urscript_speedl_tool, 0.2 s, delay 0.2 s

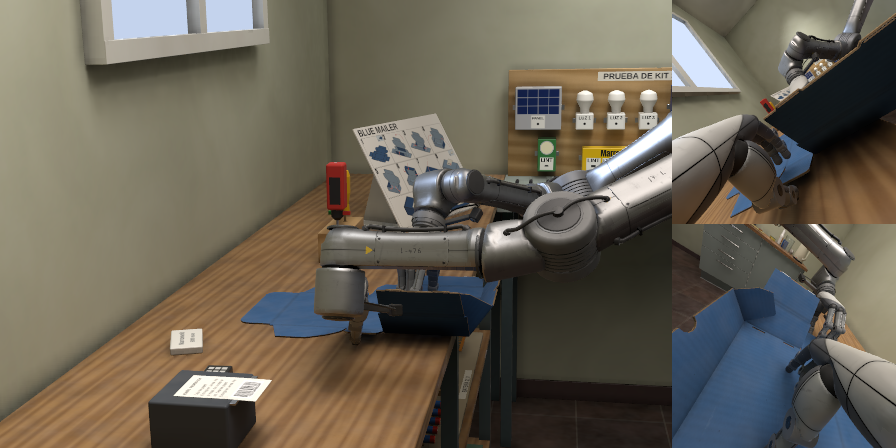R 152 551 1797, 0 100 -2, -48 -2 -88, 72, tips 9 -11 132, 16 107 135, 6 47 81, -11 44 71. L 21 536 1633, 3 85 53, -5 53 -85, 39, tips 14 -24 134, 25 -79 136, 7 -79 135, -11 -80 131. Base. Camera 566, -1 21 98, 100 3 0

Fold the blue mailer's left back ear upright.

speedl(in_tool([0.000, 0.000, 0.000, 0.00, 0.00, 0.00]), a=5) # right
rq_move(117) # right
set_thumb([0.000, 0.000, 0.000]) # right
set_index([0.000, 0.000, 0.000]) # right
set_middle([0.000, 0.000, 0.000]) # right
set_ring([0.000, 0.000, 0.000]) # right
speedl(in_tool([0.006, -0.048, -0.009, 0.00, 0.01, 0.02]), a=5) # left
rq_move(155) # left
set_thumb([0.000, 0.000, 0.000]) # left
set_index([0.000, 0.000, 0.000]) # left
set_middle([0.000, 0.000, 0.000]) # left
set_ring([0.000, 0.000, 0.000]) # left
set_base([0.000, 0.000, 0.00])
